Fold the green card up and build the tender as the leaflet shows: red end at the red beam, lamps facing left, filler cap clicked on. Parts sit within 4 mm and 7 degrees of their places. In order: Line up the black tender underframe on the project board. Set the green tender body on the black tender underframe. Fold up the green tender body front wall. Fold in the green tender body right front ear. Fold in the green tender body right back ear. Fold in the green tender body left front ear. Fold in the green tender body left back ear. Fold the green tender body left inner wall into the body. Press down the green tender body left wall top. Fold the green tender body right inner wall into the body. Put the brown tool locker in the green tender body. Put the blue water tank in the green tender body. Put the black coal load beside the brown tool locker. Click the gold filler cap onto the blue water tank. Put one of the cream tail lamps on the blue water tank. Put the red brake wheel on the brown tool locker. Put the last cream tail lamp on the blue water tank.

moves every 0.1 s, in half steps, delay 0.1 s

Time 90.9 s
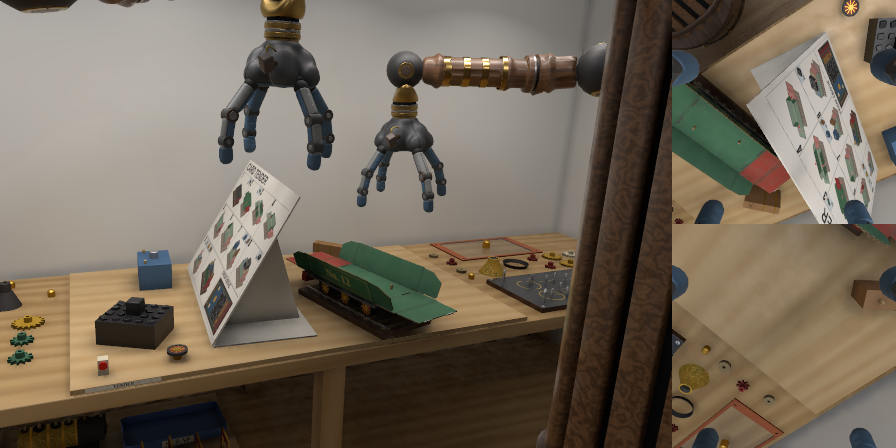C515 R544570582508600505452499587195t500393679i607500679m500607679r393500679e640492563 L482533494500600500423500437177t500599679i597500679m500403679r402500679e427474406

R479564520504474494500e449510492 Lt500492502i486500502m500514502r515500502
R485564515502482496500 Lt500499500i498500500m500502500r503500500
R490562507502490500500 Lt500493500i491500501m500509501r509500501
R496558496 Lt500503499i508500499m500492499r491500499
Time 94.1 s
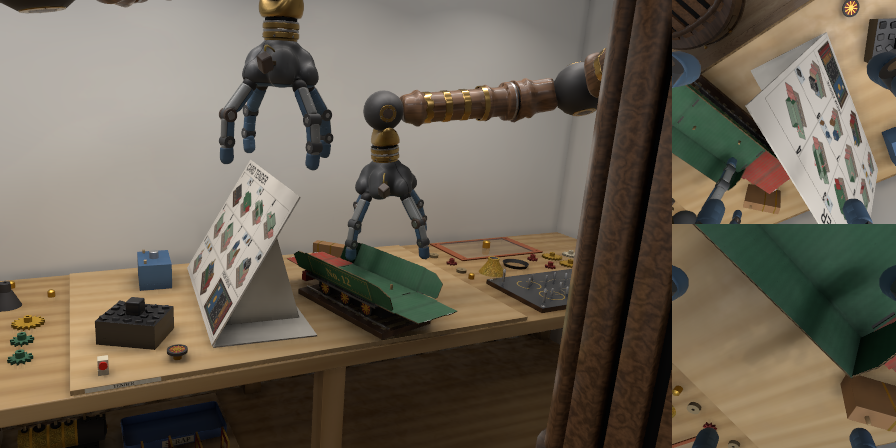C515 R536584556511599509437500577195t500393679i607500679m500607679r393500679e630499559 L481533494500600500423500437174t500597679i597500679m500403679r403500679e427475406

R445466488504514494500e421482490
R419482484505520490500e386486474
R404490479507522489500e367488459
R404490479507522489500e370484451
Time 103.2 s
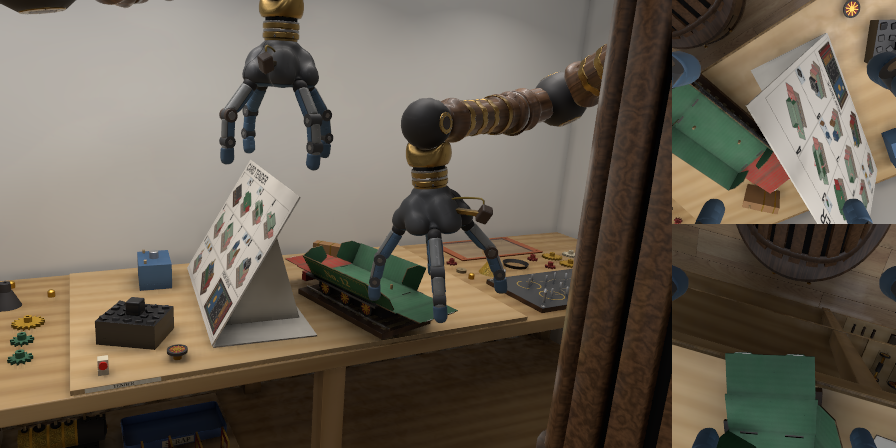C515 R553590484514599498402515509195t500393679i607500679m500607679r393500679e621508552 L482533494500600500423500436174t500597679i597500679m500403679r403500679e427475406

R531520518
R538500525
R538492531m499500500
R533490538e541478519
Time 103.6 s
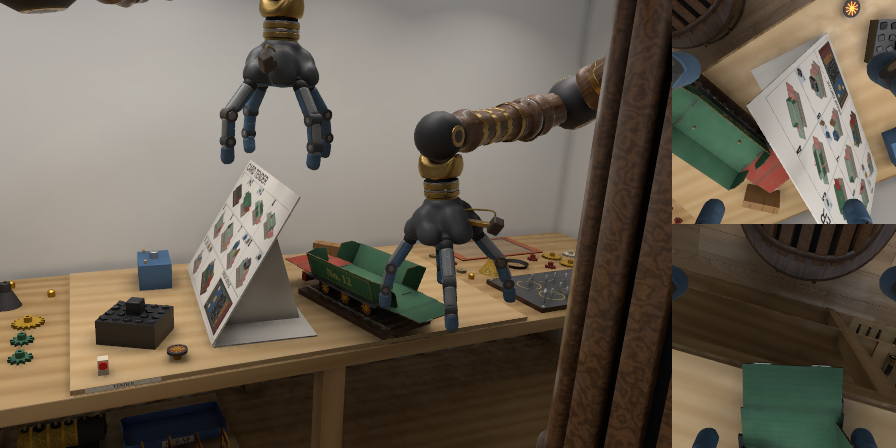C515 R561592490513599499401513509196t500393679i607500679m501608679r393500679e631508555 L482533494500600500423500436174t500597679i597500679m500403679r403500679e427475406

R523492544e533474518
R507492548m499499500
R495494546
R483496543m498499500
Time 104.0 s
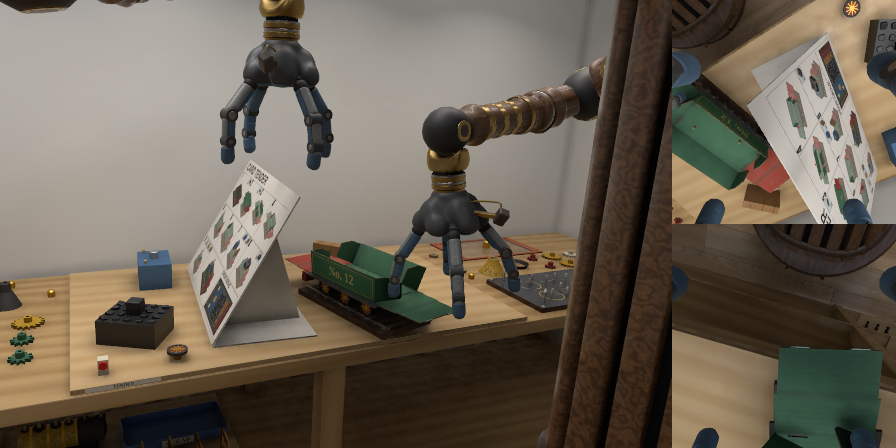C515 R562591500514599498401514509195t500393679i607500679m501607679r393500679e637503558 L482533494500600500423500436174t500597679i597500679m500403679r403500679e427475406

R472500536m498500499
R462502525 L513498507
R455502515 L528498522
R458504505 L545498541
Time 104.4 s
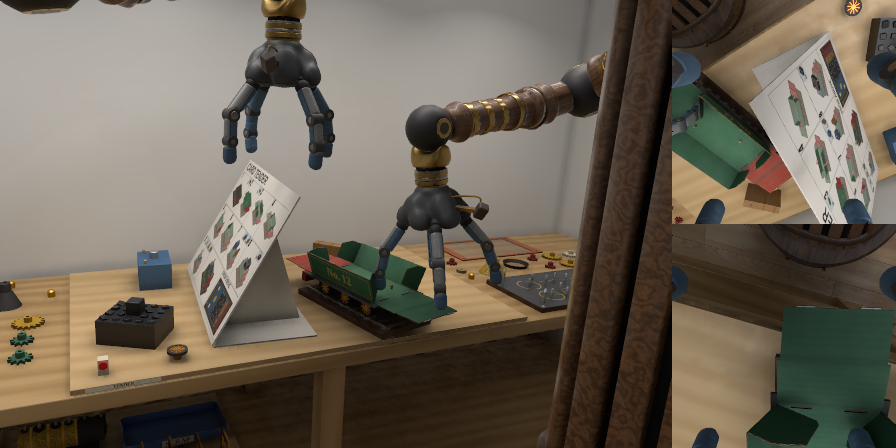C515 R553591506514599498401514509194t500393679i607500679m499606679r393500679e632502558 L484533496500600500423500436174t500597679i597500679m500403679r403500679e428475410

R464504497m500502500e461500493 L560498560e507494600
R482502499 L567498573
R505494516m501502500 L566498582
R522490529m501503499 L562502584
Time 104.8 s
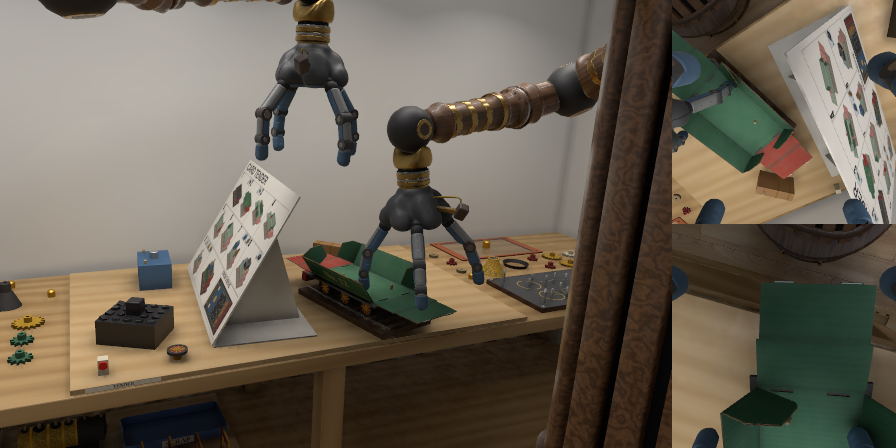C515 R549592507514599499401514509194t500393679i607500679m499607679r393500679e629502557 L497533512500600500423500436174t500597679i597500679m500403679r403500679e431474433

R530488532 L552510583
R528482528m501500500 L539528573e530508578
R519470519 L528550562
R515460507 L518570549
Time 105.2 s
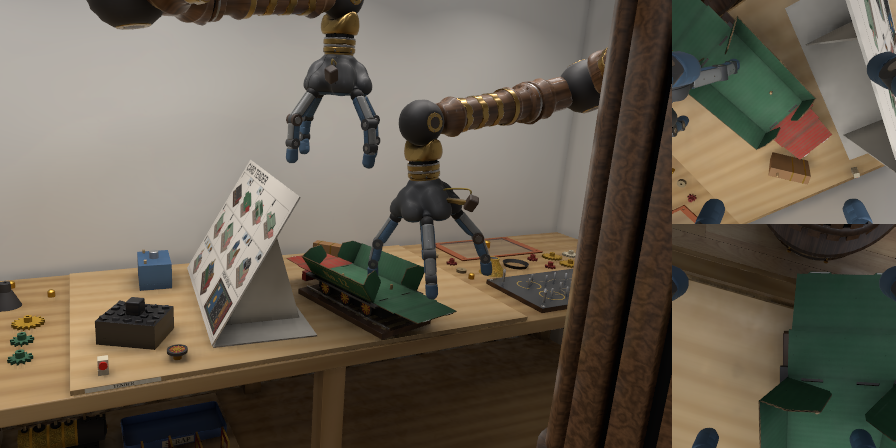C515 R554588514513599499401514509195t500393679i607500679m500607679r393500679e636498560 L506540529500600499423499436174t500597679i597500679m500403679r403500679e437476451

R516456497e511474511 L509586539
R527470486500498500500 L506594534
R542498477500492500500 L506598534
R548516473498486502500 L504600532e523546518
